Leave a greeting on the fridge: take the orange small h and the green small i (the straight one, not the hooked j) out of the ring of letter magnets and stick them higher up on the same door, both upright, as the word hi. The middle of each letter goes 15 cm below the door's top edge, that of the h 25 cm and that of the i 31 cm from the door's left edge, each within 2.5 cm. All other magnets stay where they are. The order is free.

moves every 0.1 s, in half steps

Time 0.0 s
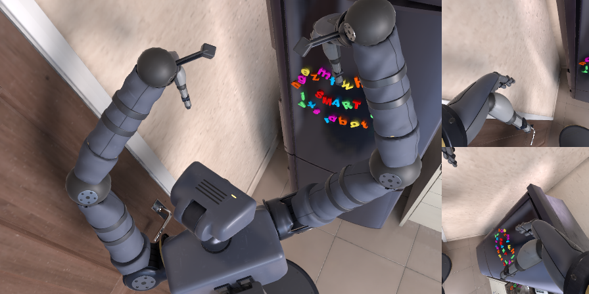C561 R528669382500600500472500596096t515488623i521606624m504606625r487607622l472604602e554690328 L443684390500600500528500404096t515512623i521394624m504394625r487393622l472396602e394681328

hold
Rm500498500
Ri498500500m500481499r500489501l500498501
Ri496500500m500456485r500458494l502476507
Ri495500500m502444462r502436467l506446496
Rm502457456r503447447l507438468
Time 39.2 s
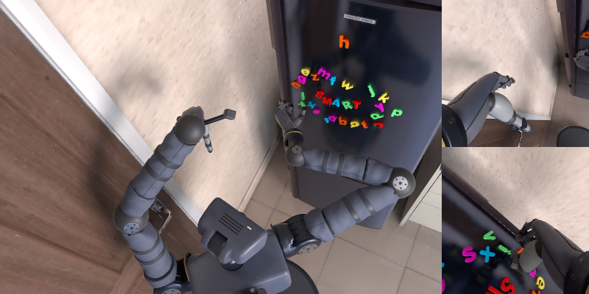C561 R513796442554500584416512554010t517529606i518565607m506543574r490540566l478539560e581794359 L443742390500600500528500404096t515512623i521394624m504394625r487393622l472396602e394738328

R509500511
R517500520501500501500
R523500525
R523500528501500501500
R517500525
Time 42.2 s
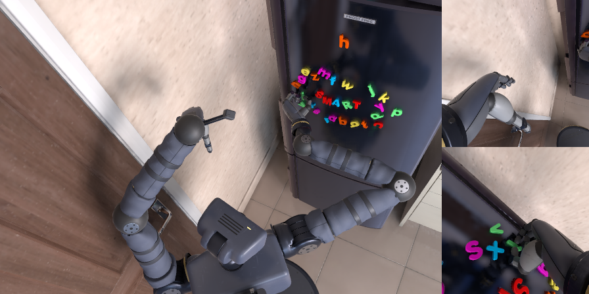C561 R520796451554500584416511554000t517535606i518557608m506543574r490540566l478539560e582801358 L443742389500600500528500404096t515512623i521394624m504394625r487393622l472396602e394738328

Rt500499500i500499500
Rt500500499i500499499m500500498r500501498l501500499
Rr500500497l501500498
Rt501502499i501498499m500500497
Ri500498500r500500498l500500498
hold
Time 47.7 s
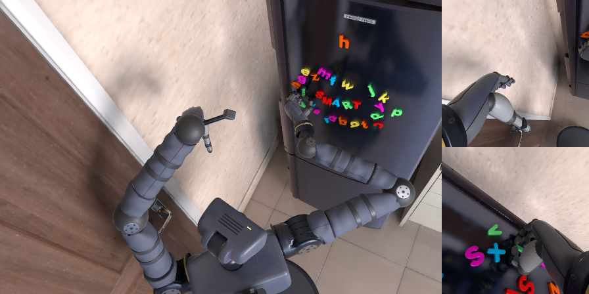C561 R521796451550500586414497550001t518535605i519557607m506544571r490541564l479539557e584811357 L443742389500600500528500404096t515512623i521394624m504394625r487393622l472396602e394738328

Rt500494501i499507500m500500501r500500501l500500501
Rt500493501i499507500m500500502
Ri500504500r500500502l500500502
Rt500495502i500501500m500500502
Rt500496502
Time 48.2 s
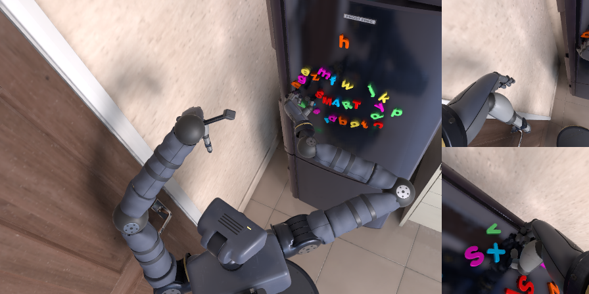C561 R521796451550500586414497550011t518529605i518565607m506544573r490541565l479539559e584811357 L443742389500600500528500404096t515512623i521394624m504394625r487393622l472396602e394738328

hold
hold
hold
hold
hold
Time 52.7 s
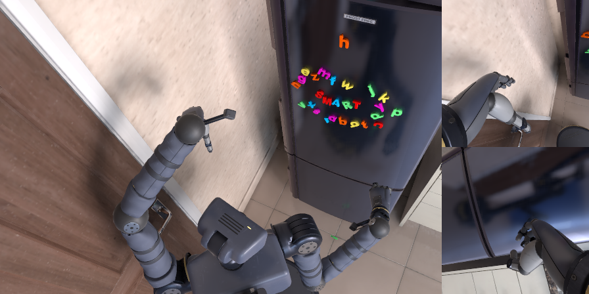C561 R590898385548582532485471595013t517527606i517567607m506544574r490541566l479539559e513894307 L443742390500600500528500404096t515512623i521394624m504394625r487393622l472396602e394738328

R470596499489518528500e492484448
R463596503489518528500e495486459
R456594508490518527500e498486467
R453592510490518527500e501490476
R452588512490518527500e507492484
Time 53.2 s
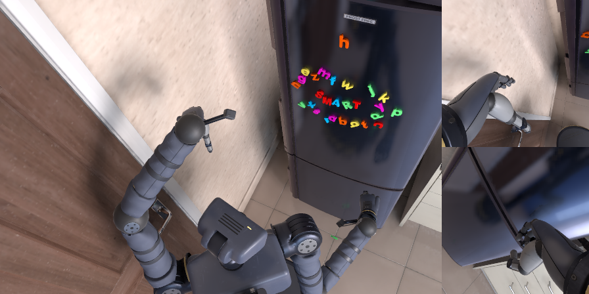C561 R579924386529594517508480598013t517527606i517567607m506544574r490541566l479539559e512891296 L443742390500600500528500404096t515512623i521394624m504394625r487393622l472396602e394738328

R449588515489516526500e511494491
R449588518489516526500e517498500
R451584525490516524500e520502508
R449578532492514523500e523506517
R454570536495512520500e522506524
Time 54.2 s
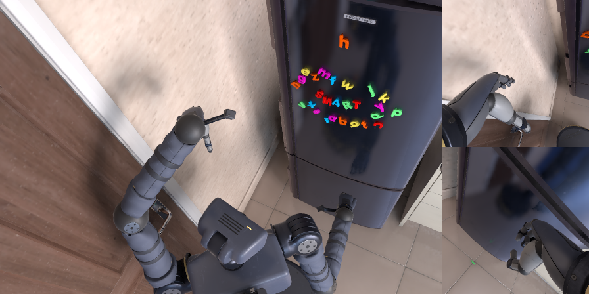C561 R556960399501600502531498595013t517527606i517567607m506544574r490541566l479539559e522892303 L443742390500600500528500404096t515512623i521394624m504394625r487393622l472396602e394738328

R497504506e507500504
hold
hold
hold
R500502500 L500502500
R500506500 L500506500
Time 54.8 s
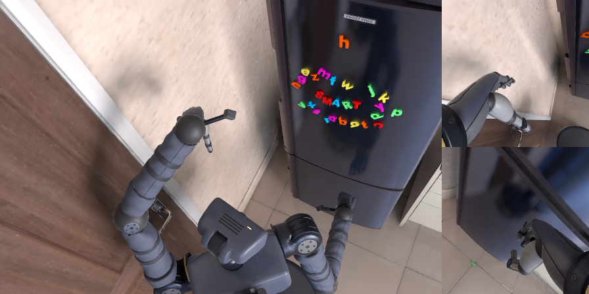C561 R556961400501600502531498595013t517527606i517567607m506544574r490541566l479539559e523892303 L443742390500600500528500404096t515512623i521394624m504394625r487393622l472396602e394738328

R499512501e499514501 L500512500e500512500
R500520500e500524500 L500518500e503522500
R499526499e500530500 L500524500e503530500
R500530500e501532499 L500530500e501532499
R500536500e500538500 L500538500e500538500
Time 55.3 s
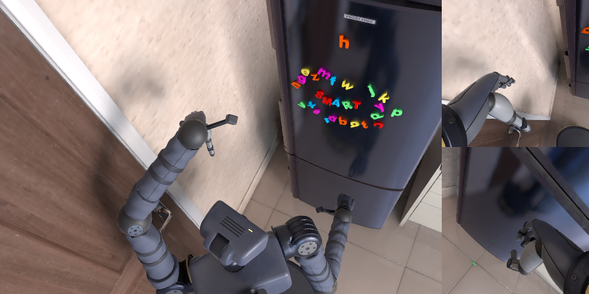C561 R556968400501600502531498595013t517527606i517567607m506544574r490541566l479539559e522898304 L444749390500600500528500404096t515512623i521394624m504394625r487393622l472396602e394744328

R500542500e500540500 L499544499e497540500
R500548500e500542503 L499548499e493542502
R500550500e500542503 L500550500e492542500
R500544500e501542501 L499544501e497540500
R500542500e500542500 L499542501e500540500
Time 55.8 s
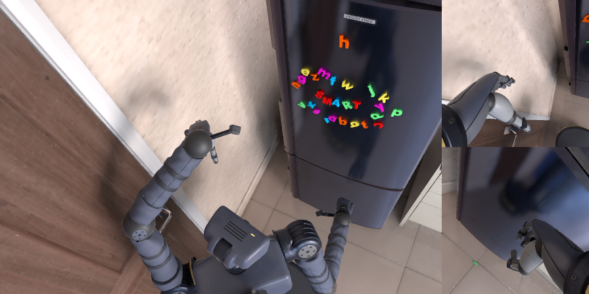C561 R556980400501600502531498595013t517527606i517567607m506544574r490541566l479539559e522909304 L443762390500600500528500404096t515512623i521394624m504394625r487393622l472396602e393755328

R500540500e500542500 L499540499e500542500
R500540500e500542500 L499540499e500542500
R500540500e500542500 L500540500e500542500
R501542499e500542500 L500542500e500542500
R500542500e500542500 L500542500e500542500
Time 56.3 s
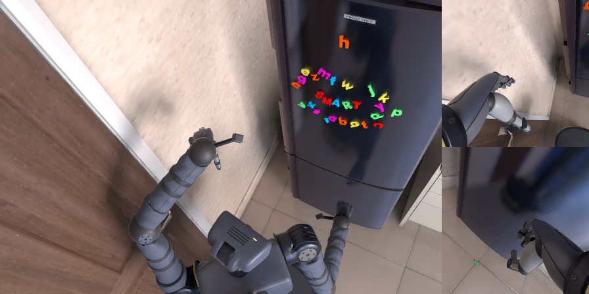C561 R556992400501600502531498595013t517527606i517567607m506544574r490541566l479539559e522921304 L443773390500600500528500404096t515512623i521394624m504394625r487393622l472396602e393767328

R499540499e500542500 L500540500e500542500
R499540499e500542500 L500542500e500542500
R500540500e500542500 L500540500e500542500
R500540500e500542500 L500538500e501540499
R500542500e501540501 L500542500e500540500
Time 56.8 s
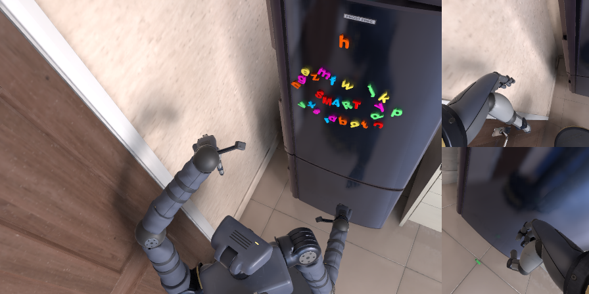C561 R556999400501600502531498595013t517527606i517567607m506544574r490541566l479539559e522932304 L443785390500600500528500404096t515512623i521394624m504394625r487393622l472396602e393778328

R500542500e501540501 L499542499e497540500
R500540500e500540500 L499540499e500540500
R500538500e500542500 L500538500e503540500
R500538500e500542500 L500538500e503542500
R500542500e500542500 L500542500e499542501
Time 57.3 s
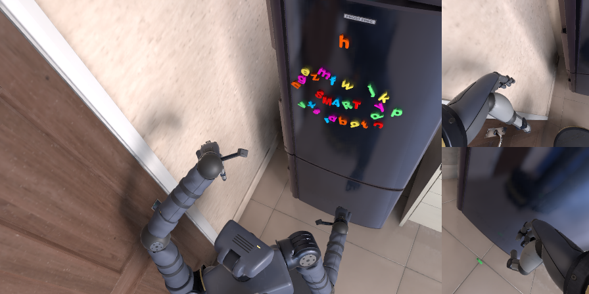C561 R556999400501600502531498595013t517527606i517567607m506544574r490541566l479539559e523943304 L443796390500600500528500404096t515512623i521394624m504394625r487393622l472396602e393789328

R500542500e500542500 L500542500e499542501
R500540500e500542500 L500540500e500540500
R500538500e500540500 L500538500e501540499
R500540500e500540500 L500542500e499540499
R500540500e500540500 L500542500e500540500
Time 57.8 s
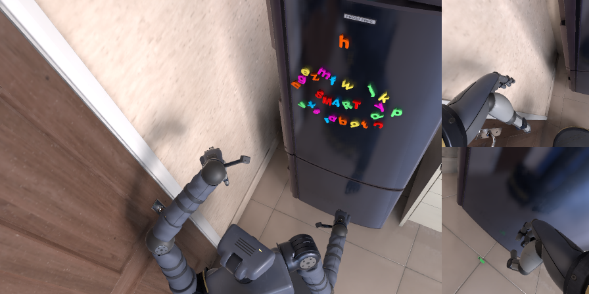C561 R556999400501600502531498595013t517527606i517567607m506544574r490541566l479539559e522954304 L443807390500600500528500404096t515512623i521394624m504394625r487393622l472396602e393800328

R500538500e500540500 L499538499e500540500
R500540500e500540500 L499538499e500540500
R500542500e500540500 L500542500e500540500
R500542500e500542500 L500542500e500540500
R500540500e500542500 L500540500e500542500
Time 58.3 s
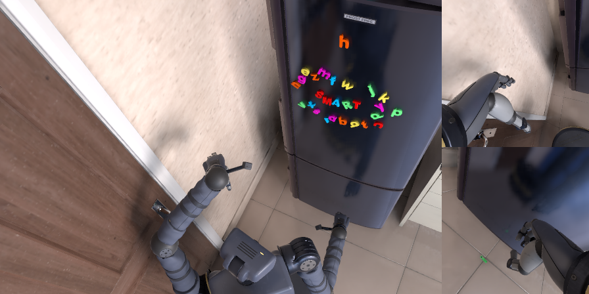C561 R556999400501600502531498595013t517527606i517567607m506544574r490541566l479539559e523965304 L443817390500600500528500404096t515512623i521394624m504394625r487393622l472396602e393812328

R500538500e500542500 L500538500e501542501
R500540500e500542500 L500540500e500542500
R500542500e500542500 L500542500e500542500
R500542500e500542500 L500542500e499542499
R500540500e500542500 L500542500e500540500
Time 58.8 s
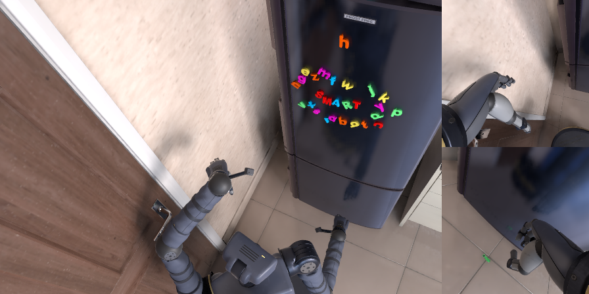C561 R556999400501600502531498595013t517527606i517567607m506544574r490541566l479539559e522977304 L443829390500600500528500404096t515512623i521394624m504394625r487393622l472396602e393823328

R500540500e500540500 L500540500e500540500
R499540499e500540500 L499540499e500540500
R499538499e500540500 L499538499e503540500
R500532500e500540497 L500532500e506540500
R500526500e500538497 L500526500e511538500
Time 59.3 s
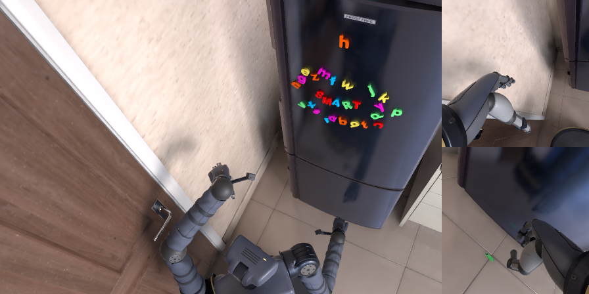C561 R556999400501600502531498595013t517527606i517567607m506544574r490541566l479539559e522988304 L443839390500600500528500404096t515512623i521394624m504394625r487393622l472396602e393834328

R500520500e500528500 L500520500e506528500
R500514500e500516500 L500514500e503516500
R500508500 L500508500
R500504500
hold
hold
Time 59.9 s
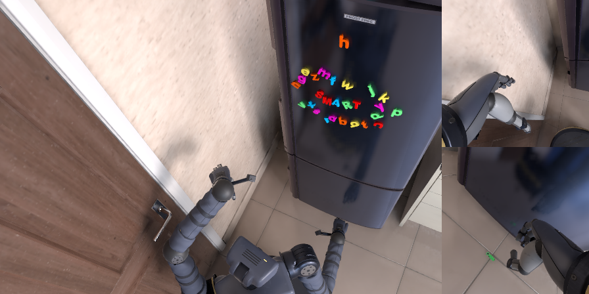C561 R556999400501600502531498595013t517527606i517567607m506544574r490541566l479539559e522992303 L443842390500600500528500404096t515512623i521394624m504394625r487393622l472396602e394838328

R500502500 L500502500
R500510500e500510500 L500510500e500510500
R500524500e500526500 L500526500e500526500
R500540500e499540501 L500540500e499538501
R500550500e500544503 L500550500e493542502
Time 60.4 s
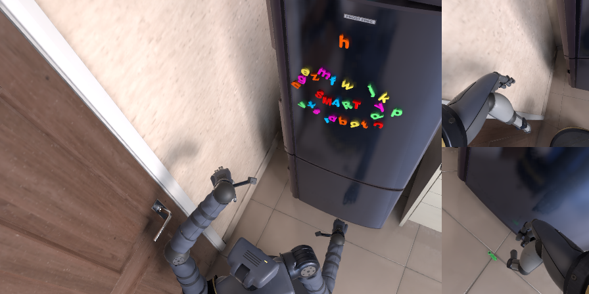C561 R556999400501600502531498595013t517527606i517567607m506544574r490541566l479539559e522997304 L443848390500600500528500404096t515512623i521394624m504394625r487393622l472396602e394843328

R500552500e501542504 L500552500e492542500
R500544500e501542501 L500544500e497540500
R500540500e500542500 L499540499e500540500
R500540500e500542500 L499540499e500542500
R500542500e500542500 L500542500e500542500
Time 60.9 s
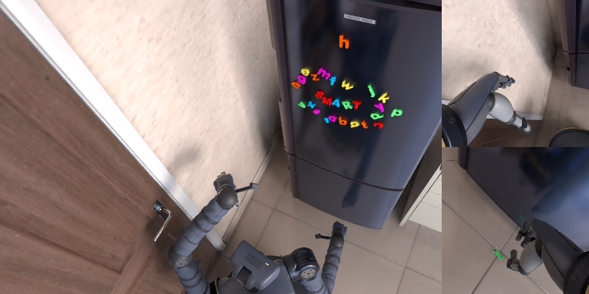C561 R556999400501600502531498595013t517527606i517567607m506544574r490541566l479539559e522999304 L443861390500600500528500404096t515512623i521394624m504394625r487393622l472396602e393854328

R500540500e500542500 L500540500e501542501
R500534500e499542499 L500534500e506542500
R500522500e500534497 L500522500e511534500
hold
hold
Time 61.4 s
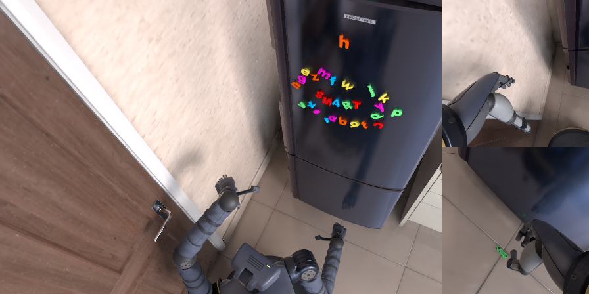C561 R556999400501600502531498595013t517527606i517567607m506544574r490541566l479539559e522999303 L443867390500600500528500404096t515512623i521394624m504394625r487393622l472396602e395863328

hold
hold
hold
R500500500e511496497
Re538488490
Re561478487
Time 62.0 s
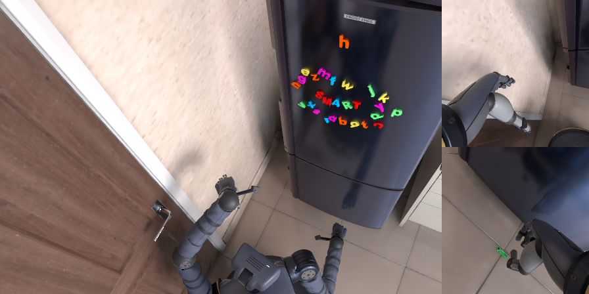C561 R556999400501600502531498595013t517527606i517567607m506544574r490541566l479539559e526999303 L443867390500600500528500404096t515512623i521394624m504394625r487393622l472396602e394863328

Re568474488
Re568472494
Re566470498
Re561470503
R500502500499502499500
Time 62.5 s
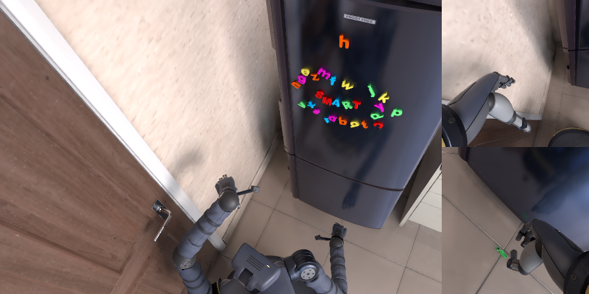C561 R556999400501600502531498595013t517527606i517567607m506544574r490541566l479539559e544999301 L444867390500600500528500404096t515512623i521394624m504394625r487393622l472396602e394863328

R499504499496502496500
R497504500496504490500e479514505
R496508501493506485500
R494512500488508478500
R494514500486510472500e448530522
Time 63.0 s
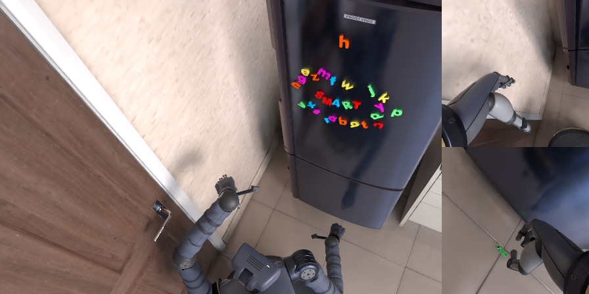C561 R556999399512599495535500594013t517527606i517567607m506544574r490541566l479539559e537999303 L443867390500600500528500404096t515512623i521394624m504394625r487393622l472396602e394863328

R494516500485512469500e459524527
R494518500485512469500e469520531
R494518500484512468500e478518537
R496518501484512468500e485516541
R496516501485512469500e489514545
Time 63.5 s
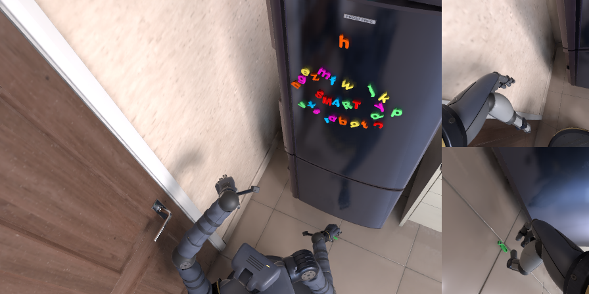C561 R555999399539590479546501589013t517527606i517567607m506544574r490541566l479539559e529999312 L443867390500600500528500404096t515512623i521394624m504394625r487393622l472396602e394863328

R494516500484510470500e492510548
R496516501486510472500e498508548
R497514503488508478500e501506548
R497512500490506482500e495506537
R499508499493506485500e488506530
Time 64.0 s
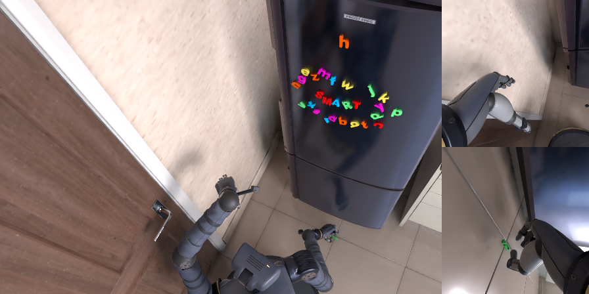C561 R555999398556575465553499585013t517527606i517567607m506544574r490541566l479539559e527999324 L443867390500600500528500404096t515512623i521394624m504394625r487393622l472396602e394863328

R499506499496504490500
R499504501497502494500
hold
hold
hold
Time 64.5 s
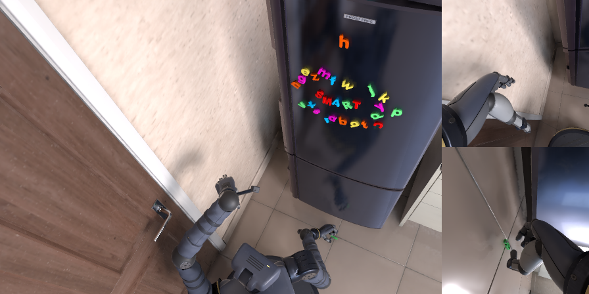C561 R555999398559571462555498583013t517527606i517567607m506544574r490541566l479539559e526999327 L443867390500600500528500404096t515512623i521394624m504394625r487393622l472396602e394863328

R500508500
R500518500
R500522500501500499500
R500522500
R500518500
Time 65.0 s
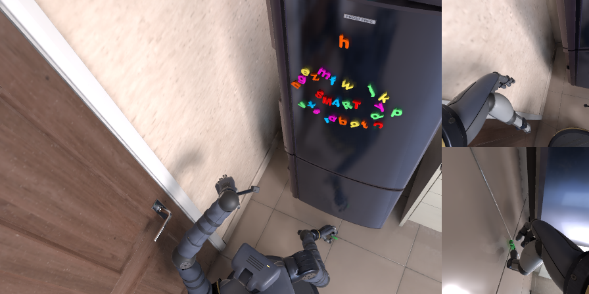C561 R555999398560571462555498583013t517527606i517567607m506544574r490541566l479539559e524999329 L443867390500600500528500404096t515512623i521394624m504394625r487393622l472396602e394863328

R500512500
hold
hold
hold
Rt501504500i500495500
hold
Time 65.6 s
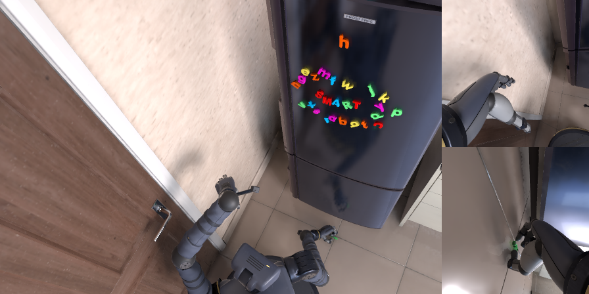C561 R555999398560571463555498583011t516528606i517565608m506544574r490541566l479539559e524999330 L443867390500600500528500404096t515512623i521394624m504394625r487393622l472396602e394863328

hold
Rt501503500i501495500
Ri501495500
hold
Rt501502500i501495500
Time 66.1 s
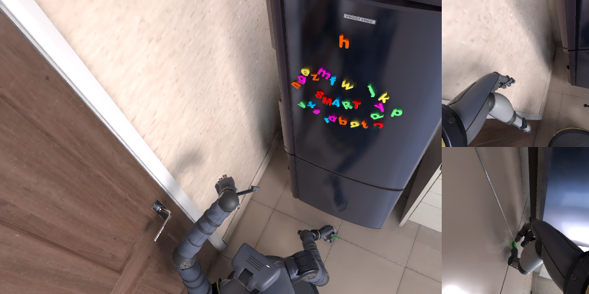C561 R555999399560571463555497583005t517532606i518561608m506544574r490541566l479539559e524999330 L443867390500600500528500404096t515512623i521394624m504394625r487393622l472396602e394863328

Rt500503501i500495500
Rt500503500i500494499
Rt500503500i501494499
Rt500503500i501494500
Ri501495500
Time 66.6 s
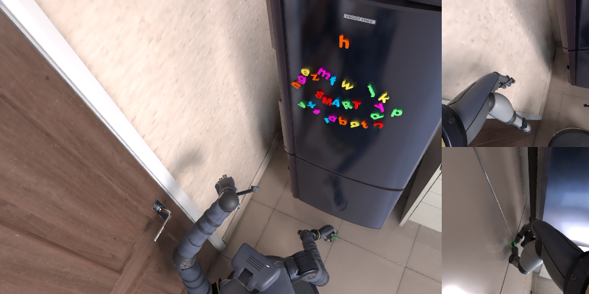C561 R555999399560571463555497583000t517536607i519556609m507544574r490541566l479539559e524999330 L443867389500600500528500404096t515512623i521394624m504394625r487393622l472396602e394863328

Rt500499499i500499499
Rt500500498i500498498m500500498r500500499l500500499
Rm500500497r500500497l500500497
Rt501502499i501496498
Ri501496499m500500497r500500497
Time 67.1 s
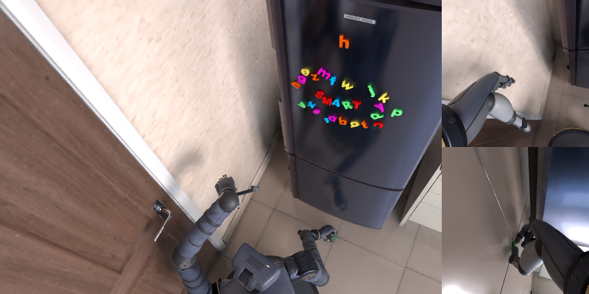C561 R555999399560571463555497583000t517535606i519556608m507544571r490541563l478539557e524999330 L443867390500600500528500404096t515512623i521394624m504394625r487393622l472396602e394863328

Rm500500497l501501498
Rr500501498
R499504496500500503500
R499502496503500506500i500497499
R500500494506500508500
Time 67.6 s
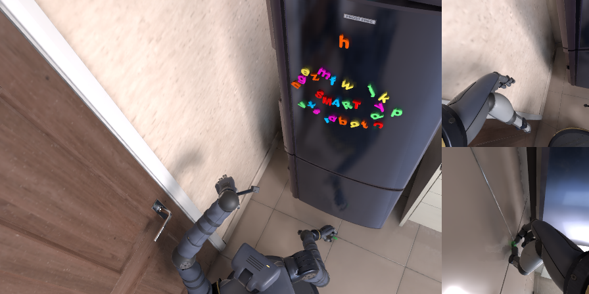C561 R555999399558573464555497583000t518535606i519556608m507544568r490542561l479540555e524999329 L443867390500600500528500404096t515512623i521394624m504394625r487393622l472396602e394863328

R501498496507500513500t500501500m500500501r500500501
R503496497510500515500l500500501
R504494499514500520500
R506492497516500524500
R506492497517500528500
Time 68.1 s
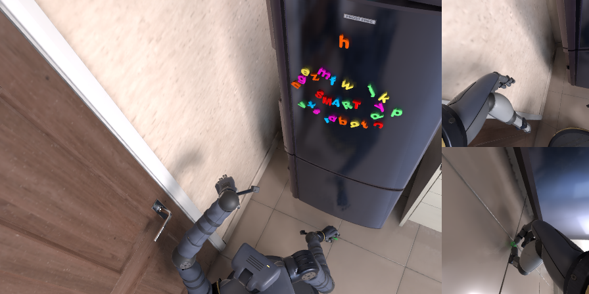C561 R555999398543586473556498583000t518535607i519555608m507544569r490541562l479540556e529999321 L443867390500600500528500404096t515512623i521394624m504394625r487393622l472396602e394863328

R506492497519500529500
R507492496522500529500r500499500
R507492496522500529500m500500501
R507492496520500531500
R507492496520500531500
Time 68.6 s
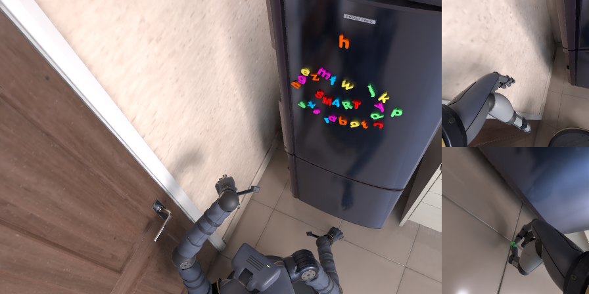C561 R556999398517598491556498583000t518535607i519555608m507544570r490541562l479540556e537999311 L443867390500600500528500404096t515512623i521394624m504394625r487393622l472396602e394863328

R508494494520500531500
R510496493520500531500
R508496494520500531500
R508496494520500531500
R508498494520500531500
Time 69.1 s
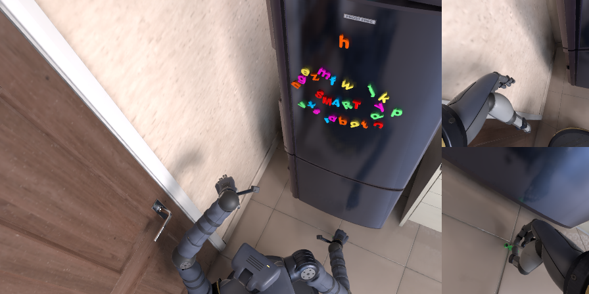C561 R557999397488599510557499582000t518536606i519553607m507544570r490541562l479540556e546999304 L443867390500600500528500404096t515512623i521394624m504394625r487393622l472396602e394863328

R510498493520500531500t500501500i500499500
R510498493522500529500t500504500i500497500m499500504r500500504l500499504
R506500497513500518500
R501500499504500507500t500504500i500498500l500499503
Rt500504500
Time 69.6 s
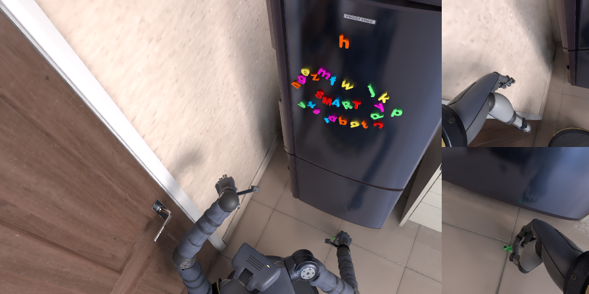C561 R558999396471593521557499582000t518539606i519552608m506543573r491541566l479539560e554999304 L443867390500600500528500404096t515512623i521394624m504394625r487393622l472396602e394863328

Rt500502500i500499500m500500501
Rt500501499i500498499m501500500r500500499l500500499
R500500500499500499500t500498499i500500499
R500500500497500494500t500493500i499507500r499500500
R497500500494500489500t500490501i498513500m499500501l500500501
R494500500491500486500t500489500i498513500r500500501
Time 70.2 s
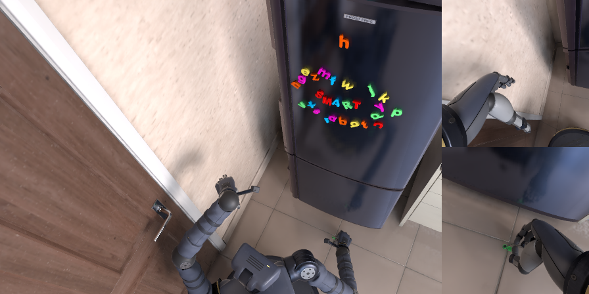C561 R558999396475595519557499582001t517534607i518558608m507543574r490540565l478539559e552999304 L443867390500600500528500404096t515512623i521394624m504394625r487393622l472396602e394863328

R493500502486500480500t500493500
R496500501483500475500
R496502501481500471500i500501500
R496504501481500468500
R497502500481502468500
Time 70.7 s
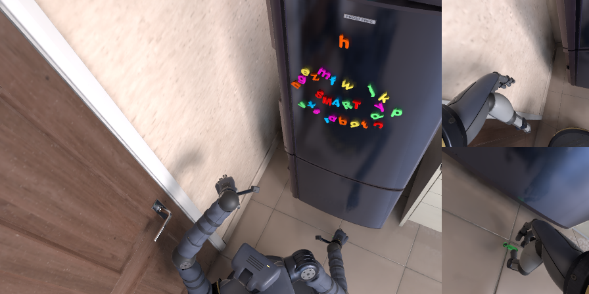C561 R557999396498600504557498582012t518528606i517566608m506543574r490541566l478539560e542999304 L443867390500600500528500404096t515512623i521394624m504394625r487393622l472396602e394863328

R497502500480500469500
R497502503480500469500
R496504501480500469500
R497504500481500468500
R499504501481500468500
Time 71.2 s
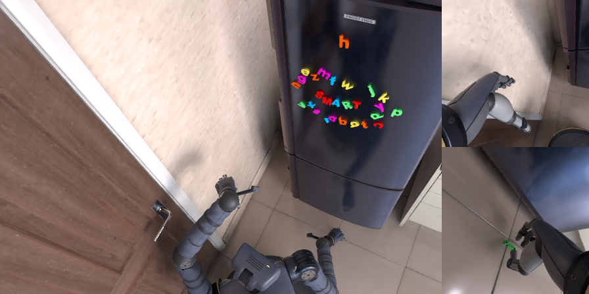C561 R558999395528595486556496583012t518528606i517566608m506543574r490541566l478539560e532999310 L443867390500600500528500404096t515512623i521394624m504394625r487393622l472396602e394863328

R496504501480500469500e486512537
R497504500480500469500e502508541
R500504500483500472500
R499504501484500473500
R497504503484500476500
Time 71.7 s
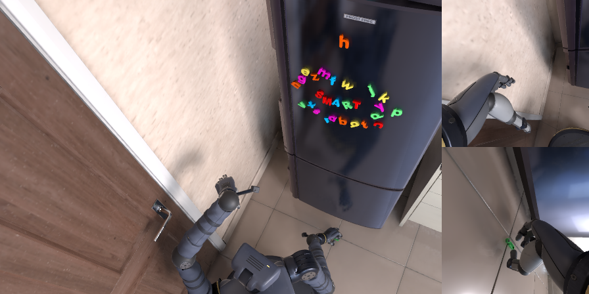C561 R558999395552580471555495584012t518528606i517566608m506543574r490541566l478539560e528999319 L443867390500600500528500404096t515512623i521394624m504394625r487393622l472396602e394863328

R499504501487502479500
R499504499488502483500
R499504499491500486500
R499504501493498490500
R500508500497500494500
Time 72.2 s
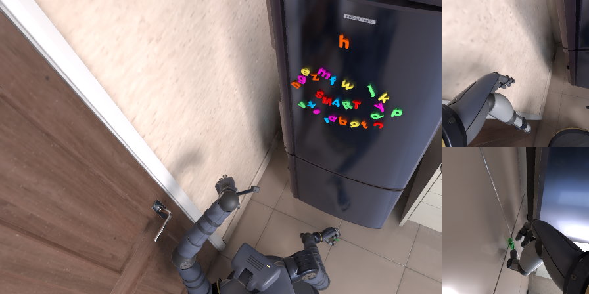C561 R559999395564568463554495584012t518528606i517566608m506543574r490541566l478539560e524999326 L443867390500600500528500404096t515512623i521394624m504394625r487393622l472396602e394863328

R500510500499500499500
R500508500
R500506500
hold
R500502500
hold
Rt501501500i500498500
Rt501505500i500495500
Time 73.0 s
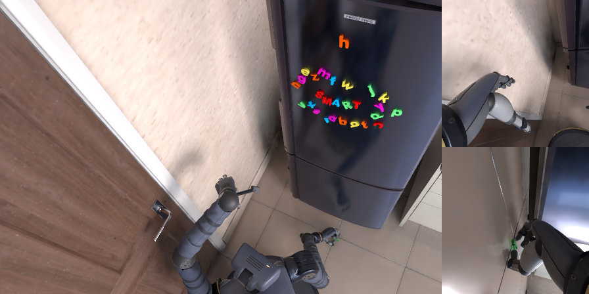C561 R558999395564567463554495584012t516528606i517566608m506543574r490541566l478539560e523999327 L443867390500600500528500404096t515512623i521394624m504394625r487393622l472396602e394863328

hold
Ri500495500
Ri501495500
Ri501494499
Rt501502500i501494499
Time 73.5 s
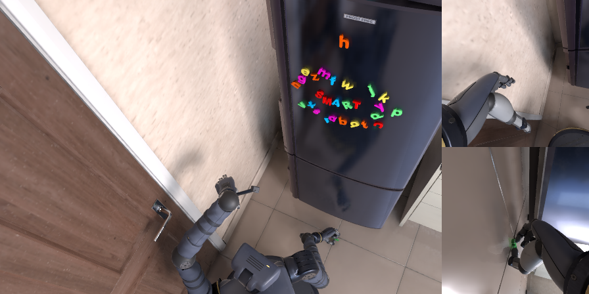C561 R559999395564567463554495584004t517532606i518560608m506543574r490541566l478539560e524999328 L443867390500600500528500404096t515512623i521394624m504394625r487393622l472396602e394863328

Rt501503500i501494499
Rt501503500i501495500
Rt501503500i501495500
Rt501500500i500499499l501500499
Rt500500499i500499498m500501498r500500498l501500498
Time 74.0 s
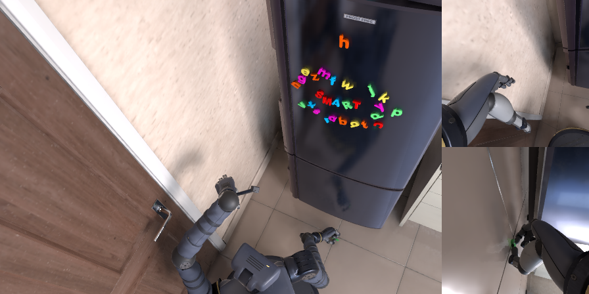C561 R559999395564567463554495584000t517535607i519556609m506543574r490541566l478539560e524999328 L443867389500600500528500404096t515512623i521394624m504394625r487393622l472396602e394863328

hold
Rt500501500i500497499m500500497r500500497l500500498
Rl500501498
hold
hold
R500500497
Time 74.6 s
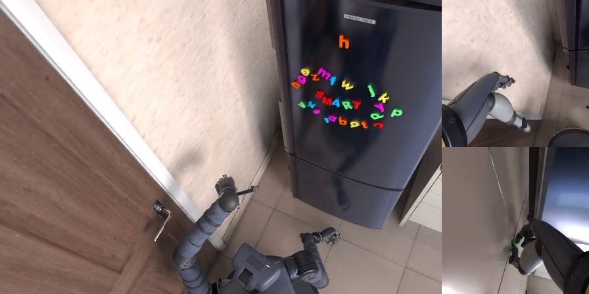C561 R559999395564567463554495584000t517534606i519556608m506543571r490540563l479540557e524999328 L443867390500600500528500404096t515512623i521394624m504394625r487393622l472396602e394863328

R500498497m500500499
R500496500
R500492500
R500490500503500503500i500499499
R501490499507500510500t500501499m500500501l500500501
